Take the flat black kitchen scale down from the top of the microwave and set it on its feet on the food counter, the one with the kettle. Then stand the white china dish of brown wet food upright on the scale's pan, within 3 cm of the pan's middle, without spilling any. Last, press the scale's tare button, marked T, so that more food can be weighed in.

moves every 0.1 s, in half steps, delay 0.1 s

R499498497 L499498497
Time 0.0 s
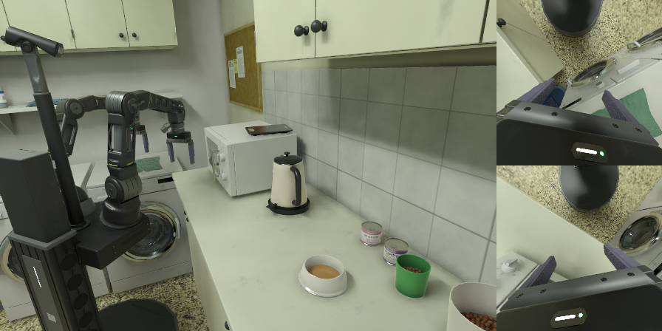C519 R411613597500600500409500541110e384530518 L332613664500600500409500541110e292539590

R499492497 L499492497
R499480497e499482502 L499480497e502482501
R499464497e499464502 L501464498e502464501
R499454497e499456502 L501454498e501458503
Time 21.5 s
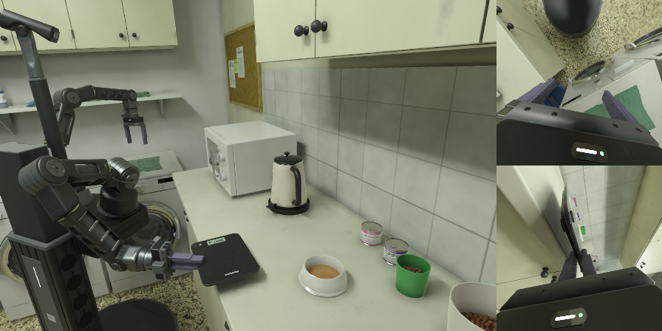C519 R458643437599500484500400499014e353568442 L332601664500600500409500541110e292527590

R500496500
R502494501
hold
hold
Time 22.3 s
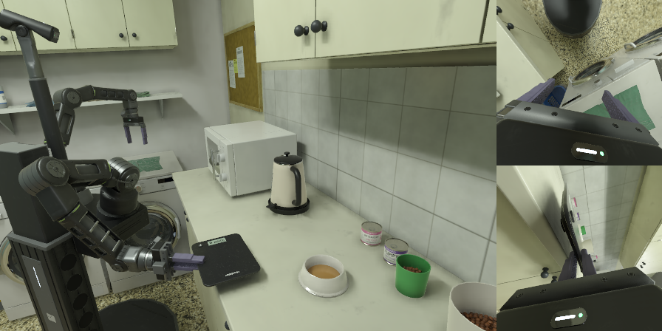C519 R459644437599500484500400499014e353568442 L332601664500600500409500541110e292527590

R504518501
R502514501
R499510502500502500520
R497504501
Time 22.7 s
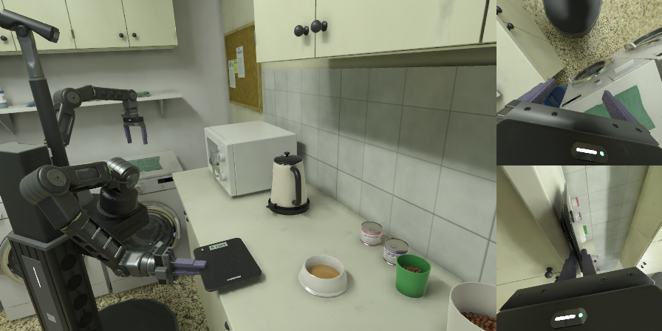C519 R459648437599500484500400500014e353574440 L332601664500600500409500541110e292527590

hold
hold
hold
hold
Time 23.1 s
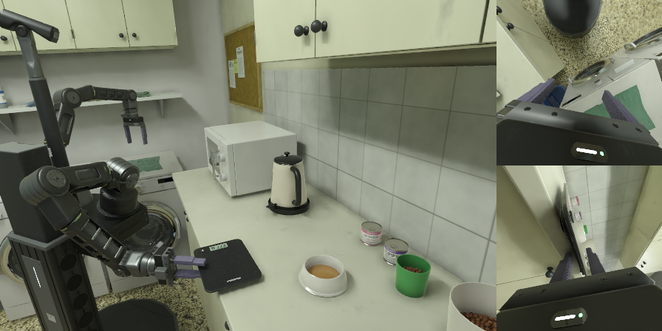C519 R459648437599499483499400500034e353574439 L332601664500600500409500541110e292527590

hold
hold
hold
hold
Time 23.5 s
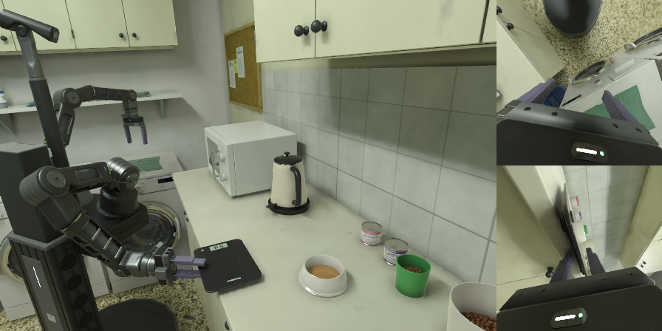C519 R459649437599499483499400500034e353575439 L332601664500600500409500541110e292527590

R500500500
R500502500
hold
hold
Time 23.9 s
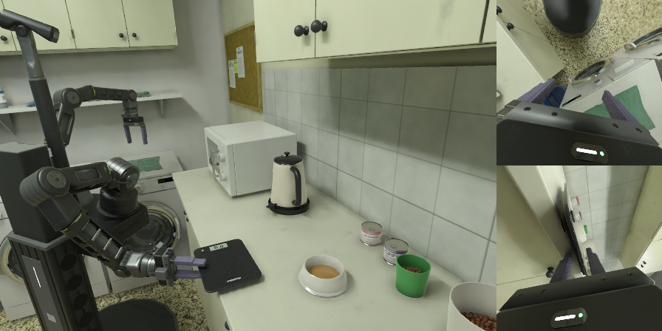C519 R459649437599499483499400500034e353575439 L332601664500600500409500541110e292527590

hold
R487498496500496506500
R473500492501494511500
R456500486502490520500
R446498483502486526500e484422537
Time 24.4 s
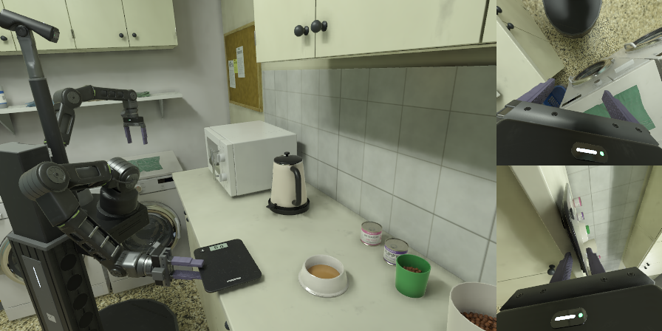C519 R456649436599504486504400500034e353571441 L332601664500600500409500541110e292527590

R467496486503488532500e504418541
R493492489502492534500
R510488495501492536500
R514486494501492536500
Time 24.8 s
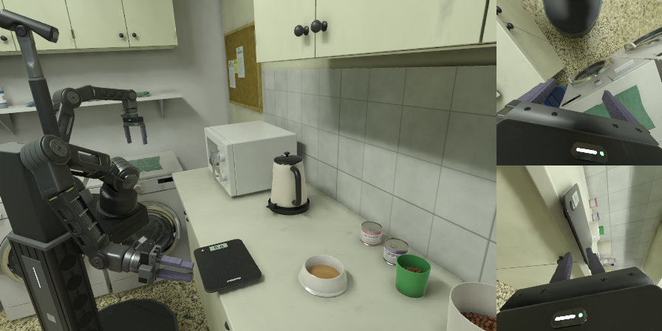C519 R449648433596527494527404499034e355551449 L332601664500600500409500541110e292527590

R514486496500494535500
R514486496500496534500
R516488496501496530500
R517490499501496523500
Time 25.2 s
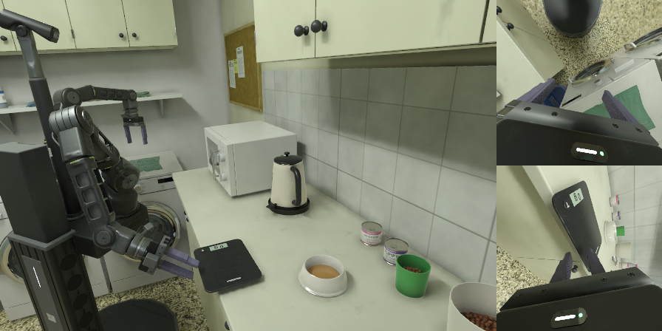C519 R453645432585552499552415500034e372534463 L332601664500600500409500541110e292527590

R525494506500496513500
R532498512
R536498513500500500500
R541498517
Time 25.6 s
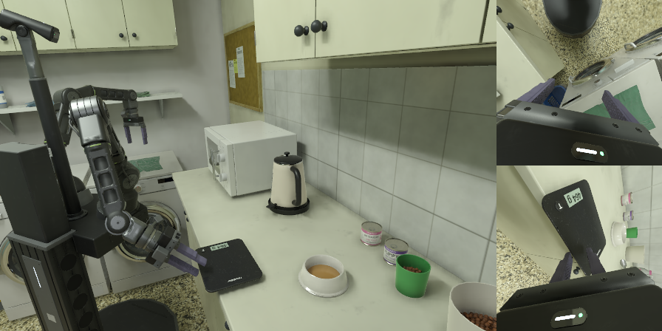C519 R458644433578562501562422501034e380530469 L332601664500600500409500541110e292527590

R539498516
R537498516
R533498514e516502501
R527498513
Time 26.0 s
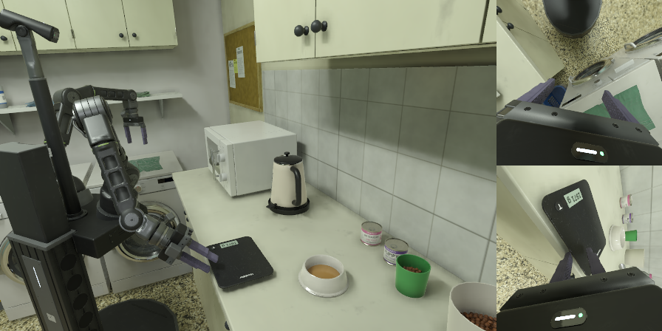C519 R466644436578562501562422501034e383530469 L332601664500600500409500541110e292527590

R517500507
hold
hold
hold
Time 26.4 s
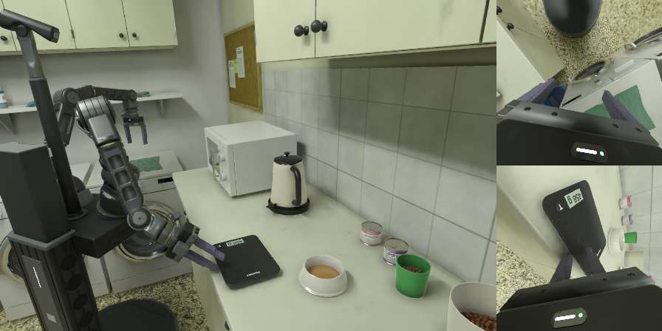C519 R470644438578562501562422501034e385531469 L332601664500600500409500541110e292527590

R498484499
R497466497
R495446496
R498434493497500503510
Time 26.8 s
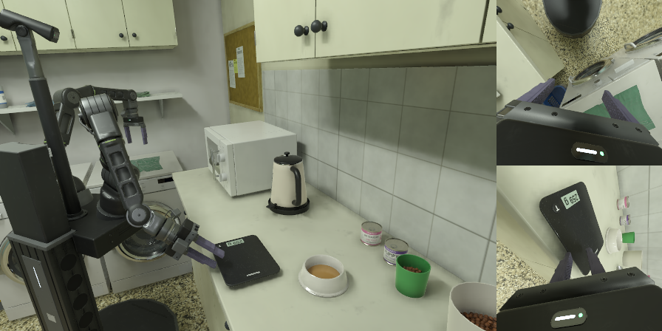C519 R470641438579562501562421501034e386528473 L332601664500600500409500541110e292527590

R516444488489496509500
R540462485481490515500
R556482480476488518500
R561498479473488519500
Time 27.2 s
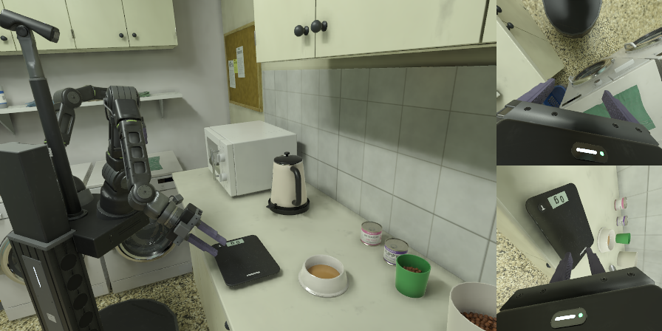C519 R474629435574567498567427510034e399524491 L332601664500600500409500541110e292527590

R560502477473490519500
R561502477473490521500
R562502475473490519500
R561502477473490519500
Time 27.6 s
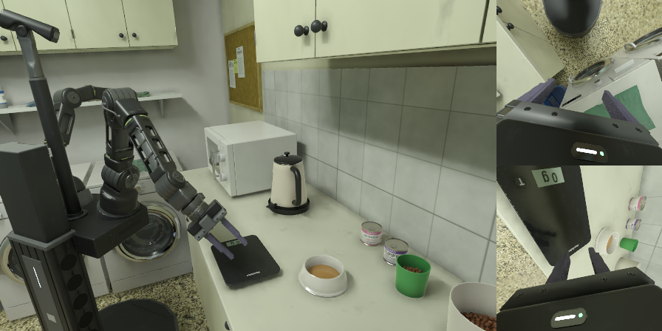C519 R488630430563577490576442530044e397526485 L332601664500600500409500541110e292527590

R559502478473490519500
R559500478473490519500
R558500476475490521500e545534483
R558500476473490521500e544540478
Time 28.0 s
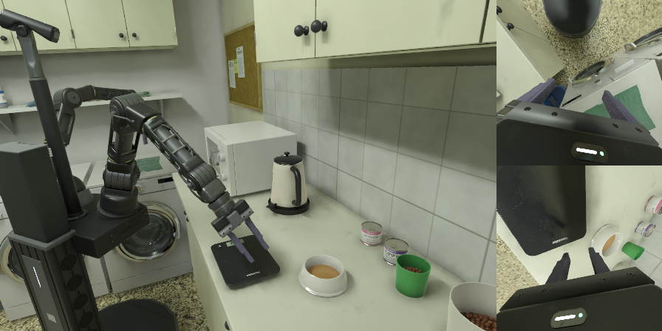C519 R502630426553582479579461546044e406531480 L332601664500600500409500541110e292527590

R559500472471490520500e548544479
R560500475471490520500e552552480
R560500477473490521500e553560479
R560500477473488521500e555570479
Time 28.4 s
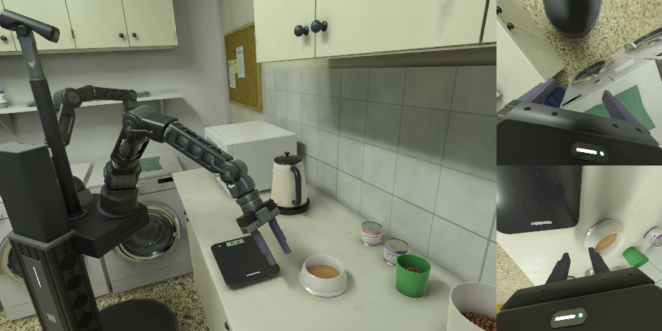C519 R517631420542584466579484559044e416542475 L332601664500600500409500541110e292527590

R558498474473488521500e557580484
R556498475473490519500e561590494
R544498480479492514500e551578503
R525500487484496510500e535556509
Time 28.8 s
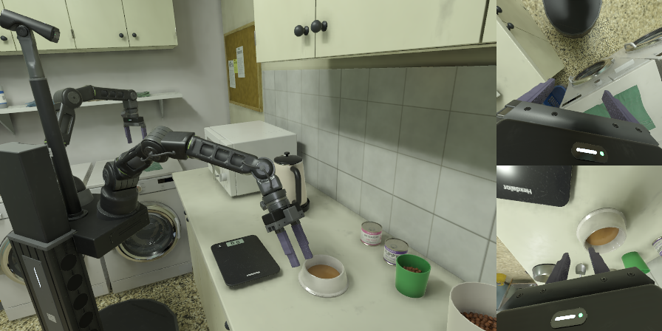C519 R531631415532582453574509566044e429560472 L332601664500600500409500541110e292527590

R509498492490498505500
R501498496
hold
hold
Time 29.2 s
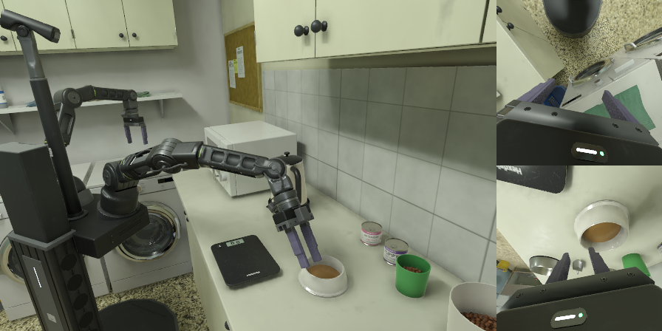C519 R535631414529580447572518567044e434568473 L332601664500600500409500541110e292527590

hold
hold
R496498499
R494498498
hold
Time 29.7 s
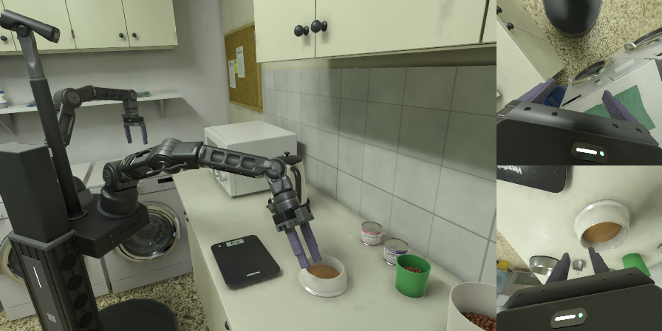C519 R535631413529580447572518567044e434568473 L332601664500600500409500541110e292527590

hold
R498512499501500498492
R499528497e502516488
R499540496e503530482
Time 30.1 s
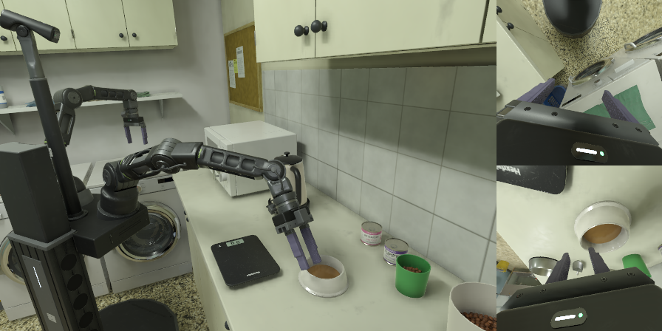C519 R535633413530580447572517567043e434567473 L332601664500600500409500541110e292527590

R501546496502500501495e504536487
R501542496e502532492
R501530498e502526492
R499516497
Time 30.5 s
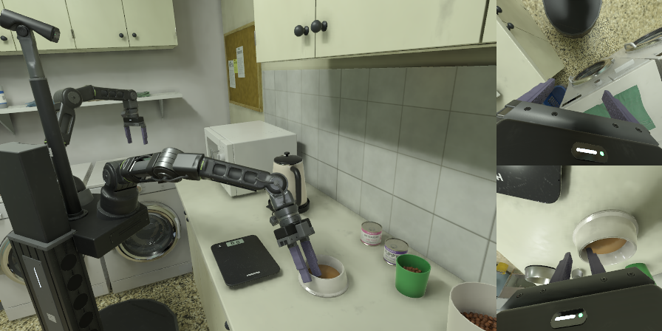C519 R536643413530580448572517567034e435574470 L332601664500600500409500541110e292527590

hold
hold
R497496501501500498492
hold
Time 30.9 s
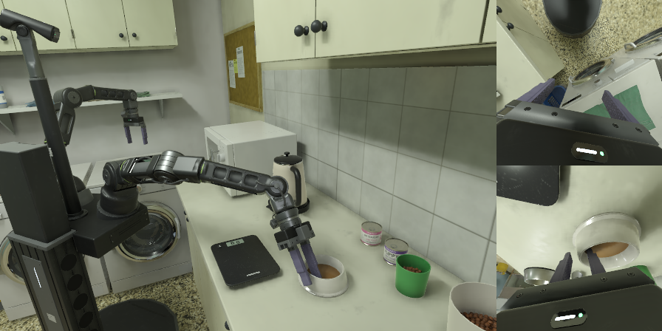C519 R536644412530580448572517567034e435576469 L332601664500600500409500541110e292527590

hold
hold
R498500499500500500492
hold
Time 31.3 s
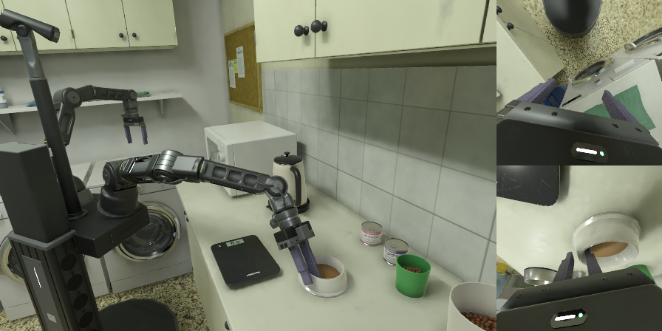C519 R536644412530580448573516567022e434575469 L332601664500600500409500541110e292527590

R496498499500500500492
hold
R498498499500500500493
R497498501
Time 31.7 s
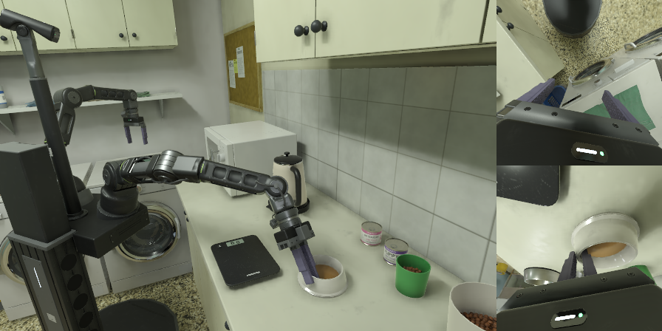C519 R536644412530580448572517567015e434576469 L332601664500600500409500541110e292527590

R497496501
R498490499
R498480499
R498464499e495496496
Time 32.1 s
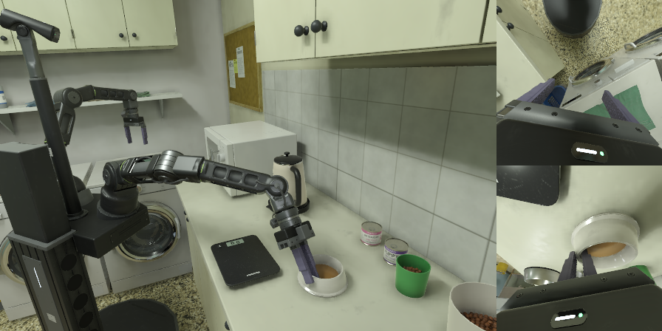C519 R536643412529580448572517567015e435576469 L332601664500600500409500541110e292527590

R498456499
R496462499
R498472499
hold
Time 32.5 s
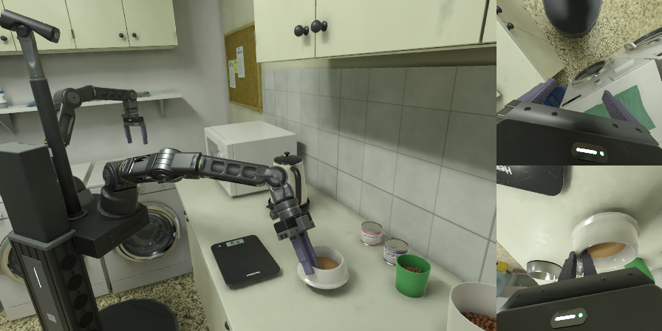C519 R536636412530580448572517567015e434574469 L332601664500600500409500541110e292527590

R497494501
hold
hold
R489496503501500498500
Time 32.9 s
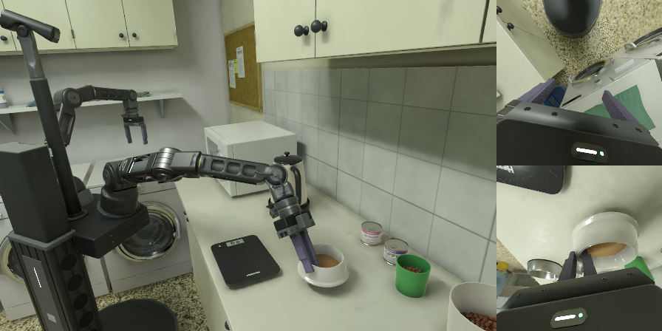C519 R536635412530580448572517567015e434573469 L332601664500600500409500541110e292527590

R479496508
R460494515
R443494522
R425492527
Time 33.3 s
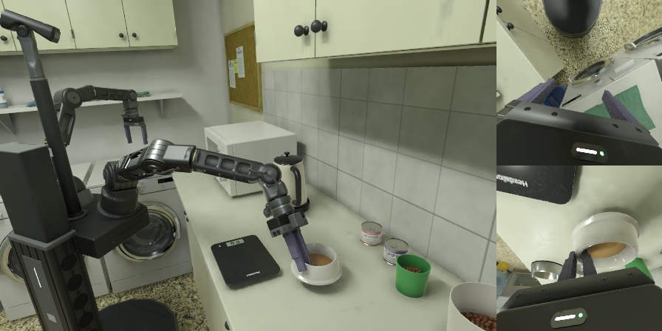C519 R530635415530580447572517567015e429566466 L332601664500600500409500541110e292527590

R415494530
R412494534
R412494534
R412494534
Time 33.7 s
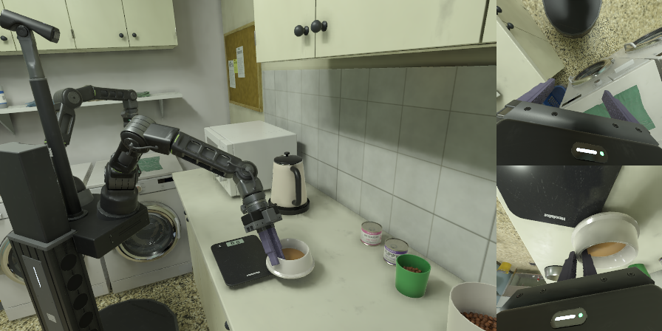C519 R511634422531579448572516567015e415547467 L332601664500600500409500541110e292527590

R412496534
R412494534
R415494532
R427498528
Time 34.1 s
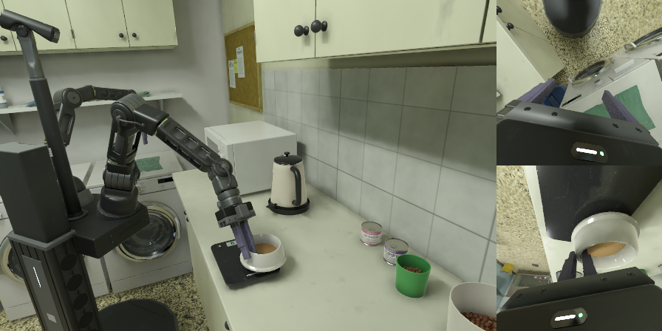C519 R492634429531580448572516567014e406532480 L332601664500600500409500541110e292527590

R443500522
R462504515
R475510507
R487516502
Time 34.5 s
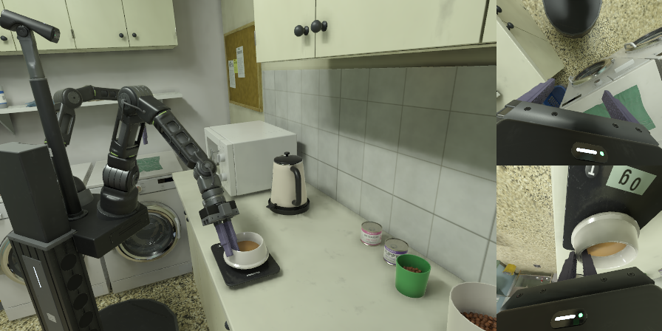C519 R481635434530580448572517567014e404525499 L332601664500600500409500541110e292527590

R496518501
R497518501
R500514500500500500519
R500506500
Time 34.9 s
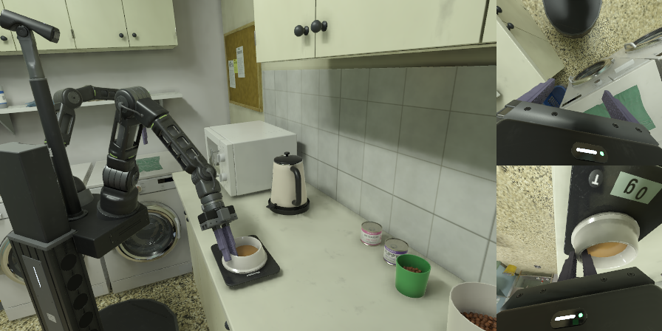C519 R480640434530580448573517567014e404526494 L332601664500600500409500541110e292527590

R498500499501500498500
R498500499
hold
hold
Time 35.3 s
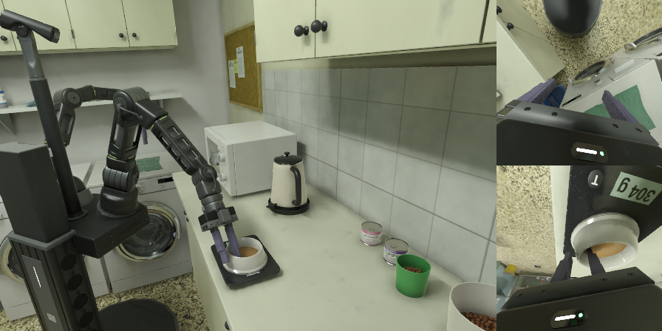C519 R480640434530580448573517567033e404526492 L332601664500600500409500541110e292527590

hold
hold
hold
R496482499
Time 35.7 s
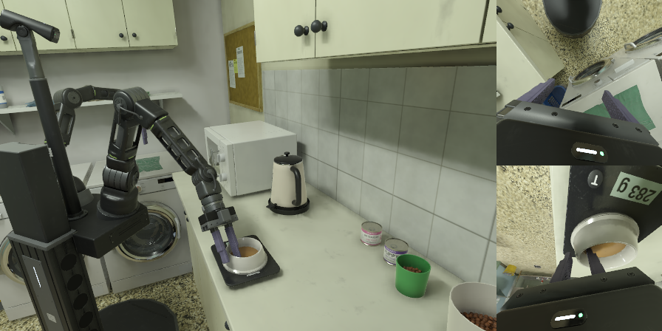C519 R480640434530580448573517567033e404526492 L332601664500600500409500541110e292527590

R496468501502500501492
R494462506503500503500e503488564
R493458510505500504500e496490553
R491460516511500504500e490490541
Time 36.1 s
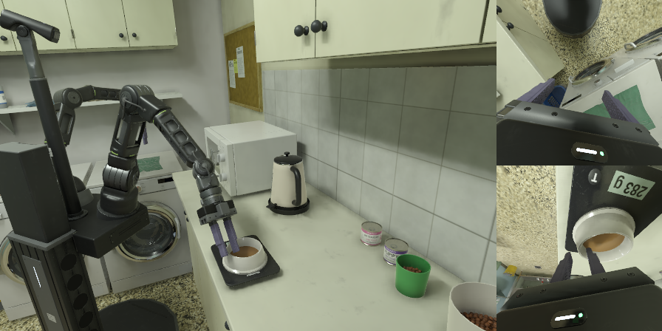C519 R479633435529581449572517567029e405524502 L332601664500600500409500541110e292527590

R482478530520502508492e487492523
R476496549530502511500e491496508
R474506557536502513492e497498503
R474508557537502516500e503502499
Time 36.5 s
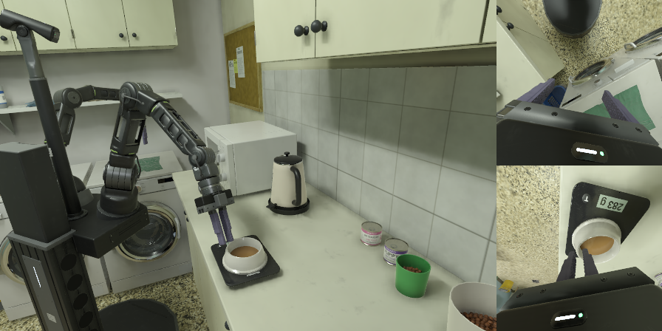C519 R476630443523590464572509568013e402522508 L332601664500600500409500541110e292527590

R472506558535500515496e506504495
R472506558535500515500e507502492
R472506556535502515500e507504483
R474504551533502514500e506504479
